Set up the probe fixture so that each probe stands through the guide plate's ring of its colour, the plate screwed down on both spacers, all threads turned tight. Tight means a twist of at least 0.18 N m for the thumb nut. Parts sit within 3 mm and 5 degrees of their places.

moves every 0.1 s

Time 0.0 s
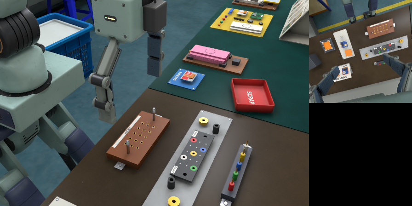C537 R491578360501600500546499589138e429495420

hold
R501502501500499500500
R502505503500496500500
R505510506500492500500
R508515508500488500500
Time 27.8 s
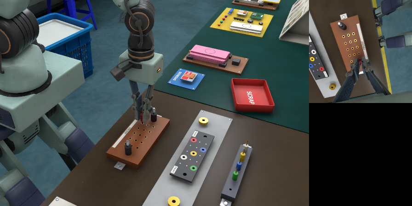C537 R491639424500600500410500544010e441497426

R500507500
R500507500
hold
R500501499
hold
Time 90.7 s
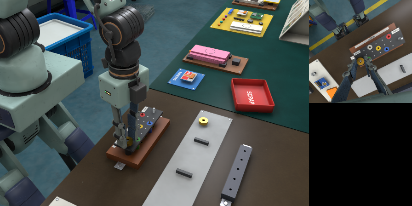C537 R483632394499600500574500567025e434496422

R501500500499555499500
R501500500499555499500
R501500500499555500500
R501500500500556500500
R501500500500556500500
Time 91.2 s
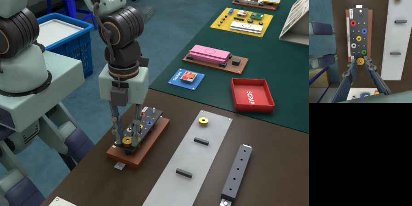C537 R483633394500600500592500460025e436496424

R501500500499555500500
R501500500499555500500
R500500500499556499500
R500500500499556499500
R500500499499555499500
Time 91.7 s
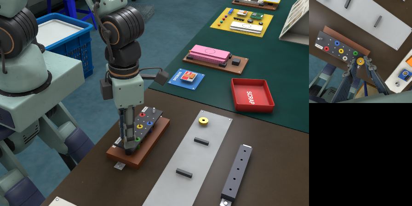C537 R483633394500600500522500403024e437496426

R500500499499553499500
R500500500499545500500
R500500500499533500500
R500500500500519500500
hold
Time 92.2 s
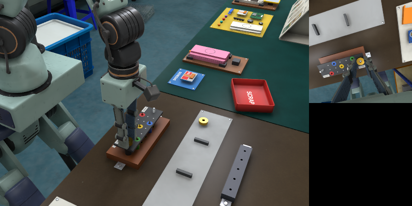C537 R483633394500600500453500412024e438496428

hold
R500499500500499500510
hold
R500500500
hold
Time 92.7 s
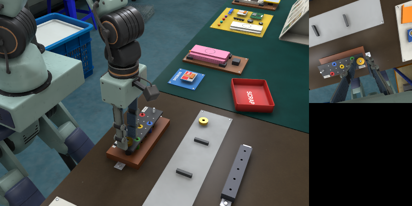C537 R483632394500600500453500412034e438496429

R500500500500498500500
R500500500500489500500
R500500500500476500500
R500500500500463500500
R500499500500453500500
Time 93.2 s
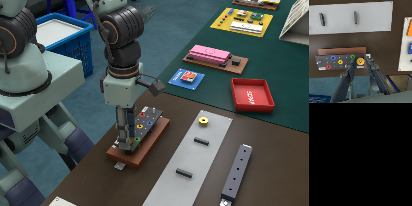C537 R484632394500600500484500401034e437496428

R500499500500449500500
R500500500500448500500
R500500500500449501500
R500500500500448501500
R500500500501449500500
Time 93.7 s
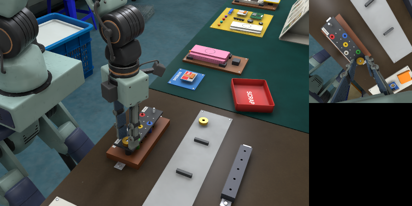C537 R484632394500600500572500431034e435496425

R500500500501448500500
R500500500500448500500
R501500500500449500500
R500499500501449500500
R500499500500448501500
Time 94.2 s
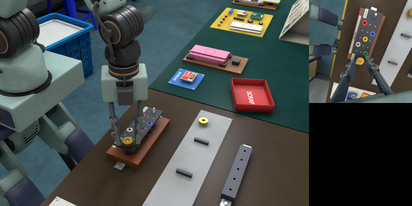C537 R483632394500600500595500530034e434495423

R500500500500449500500
R500501501501451500500
R500501500500459500500
R500501500500468500500
R500500500500482500500
